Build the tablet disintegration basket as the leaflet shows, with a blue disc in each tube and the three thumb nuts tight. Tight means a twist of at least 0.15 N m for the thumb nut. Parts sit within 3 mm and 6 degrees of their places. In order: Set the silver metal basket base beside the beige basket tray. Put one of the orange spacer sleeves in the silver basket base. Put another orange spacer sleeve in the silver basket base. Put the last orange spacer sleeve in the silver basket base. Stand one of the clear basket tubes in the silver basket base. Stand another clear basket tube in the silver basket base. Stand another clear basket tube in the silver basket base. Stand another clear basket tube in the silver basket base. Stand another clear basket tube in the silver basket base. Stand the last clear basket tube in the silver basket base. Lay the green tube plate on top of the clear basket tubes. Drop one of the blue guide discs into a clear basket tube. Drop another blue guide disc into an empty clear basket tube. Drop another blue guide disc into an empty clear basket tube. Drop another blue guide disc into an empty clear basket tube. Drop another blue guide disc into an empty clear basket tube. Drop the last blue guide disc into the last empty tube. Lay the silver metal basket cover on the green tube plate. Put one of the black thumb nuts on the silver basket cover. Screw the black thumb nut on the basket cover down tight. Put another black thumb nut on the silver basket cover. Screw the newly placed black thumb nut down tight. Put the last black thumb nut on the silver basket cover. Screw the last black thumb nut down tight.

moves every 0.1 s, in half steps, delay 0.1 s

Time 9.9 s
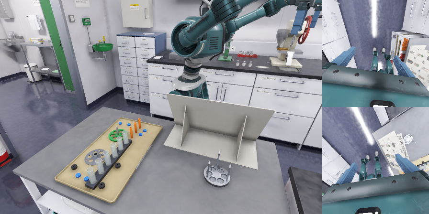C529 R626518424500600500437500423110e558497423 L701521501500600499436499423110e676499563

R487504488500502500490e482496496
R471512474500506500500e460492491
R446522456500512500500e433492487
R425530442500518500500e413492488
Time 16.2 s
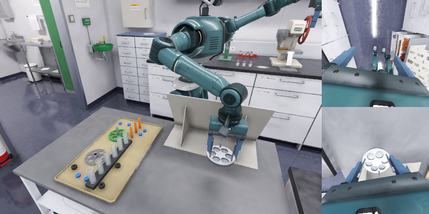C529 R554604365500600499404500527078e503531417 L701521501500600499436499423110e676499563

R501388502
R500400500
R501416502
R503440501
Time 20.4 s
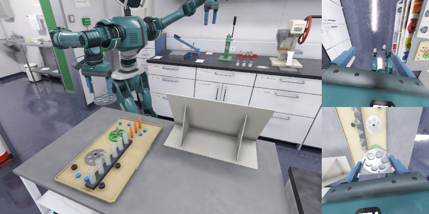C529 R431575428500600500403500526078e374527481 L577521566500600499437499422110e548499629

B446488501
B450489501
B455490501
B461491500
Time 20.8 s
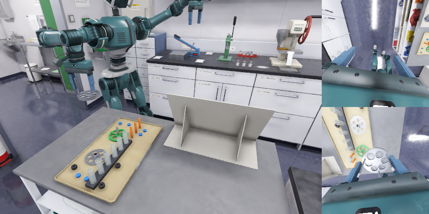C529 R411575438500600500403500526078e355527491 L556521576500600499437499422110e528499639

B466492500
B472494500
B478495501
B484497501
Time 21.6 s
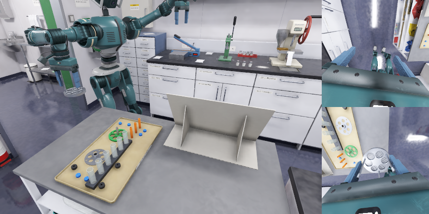C529 R395575446500600500403500525078e341527498 L540521584500600499437499422110e514499646

B496494507
B495492509
B493489511
B492486513
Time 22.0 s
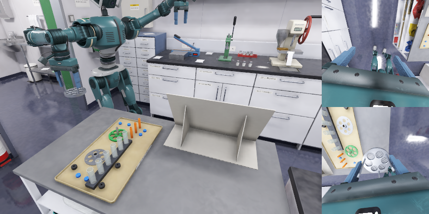C529 R396575445500600500403500524078e341527496 L538521586500600499439499421110e512499647

B491484516
B490482518
B489480521
B488478523
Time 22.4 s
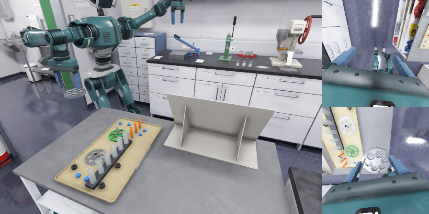C529 R397575442500600500402500519078e339527490 L533521589500600499443499418110e503499649

B486476525
B485473526
B485471529
B484470531
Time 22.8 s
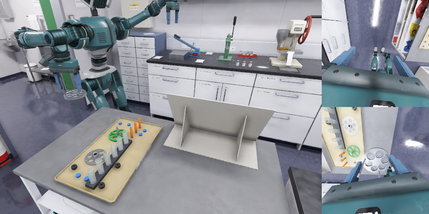C529 R399575437500600500401500511078e338527479 L522521595500600499450499414110e486499653

B483469532
B482467533
B481465535
B480463537
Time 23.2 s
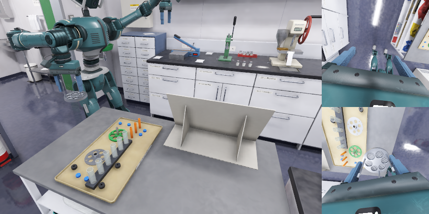C529 R403575431500600500400500501078e338527467 L510521601500600499458499409110e468499655

B480462538
B480462539
B479461539
B479460540
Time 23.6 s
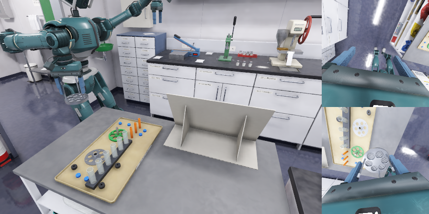C529 R407575426500600500400500491078e339527456 L497521605500600499468499405110e452499655

B478459541
B478459542
B478458542
B478458542
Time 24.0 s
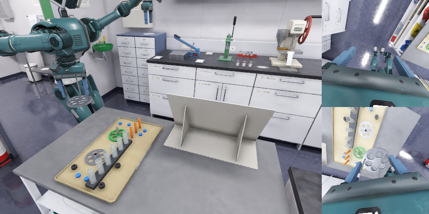C529 R413575420500600500402500479078e341527442 L480521609500600499479499402110e429499653

B478458542
B478459542
B478459541
B478459541
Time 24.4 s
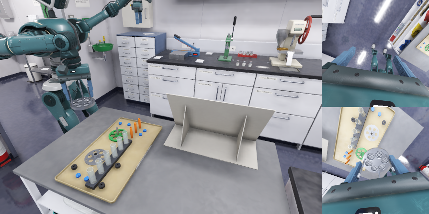C529 R421575414500600500406500465078e347527424 L460521610500600499493499400110e401499646

B479460540
B479461540
B480461539
B480462538
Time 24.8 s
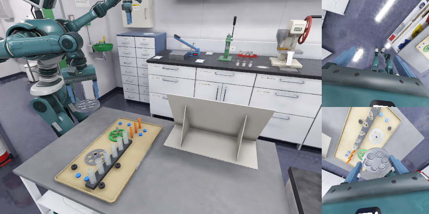C529 R428575410500600500411500454078e354527411 L443521610500600499505499400110e381499638

B480463537
B481465536
B482466534
B483468532
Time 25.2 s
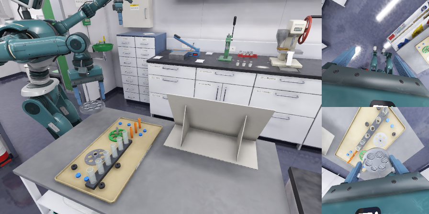C529 R435575407500600500417500445078e361527400 L428521607500600499516499401110e363499628

B483470531
B484472529
B485473527
B487475525
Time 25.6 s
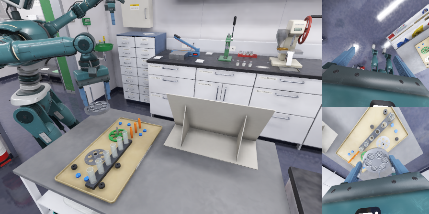C529 R440575405500600500422500438078e367527391 L416521604500600499525499403110e349499619

B488477523
B489479521
B489481519
B491484517
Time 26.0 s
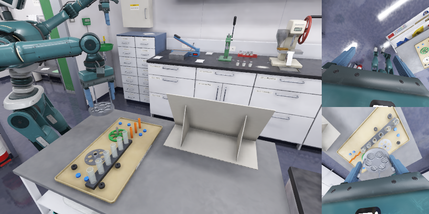C529 R445575404500600500426500433078e371527387 L408521601500600499531499405110e342499613

B492486514
B493489512
B495491509
B496493507
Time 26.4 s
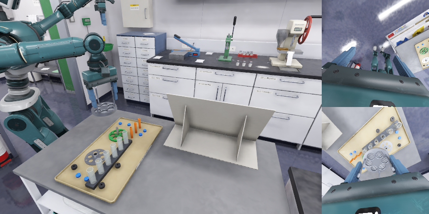C529 R448575403500600500429500430078e376527383 L402521598500600499536499407110e335499607

B498496504
hold
hold
hold
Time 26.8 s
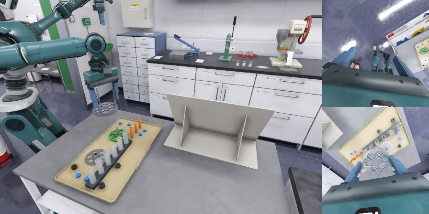C529 R449575403500600500430500429078e376527382 L401521598500600499536499407110e334499606

R500504500e500506500 L498506501e500508500
R500518500e500520500 L499520498e500520500
R498532501e500534500 L500536500e500534500
R498542501e500542500 L499548503e499544503
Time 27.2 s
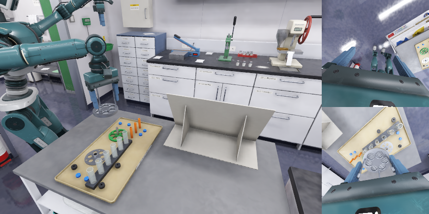C529 R449577403500600500430500429078e376529382 L401523598500600499536499407110e334501607

R500550500e500546500 L499554503e498550505
R500544500e500542500 L498548501e499546503
R498538501e500542500 L500542500e500542500
R498532501e500540500 L499540498e500540500
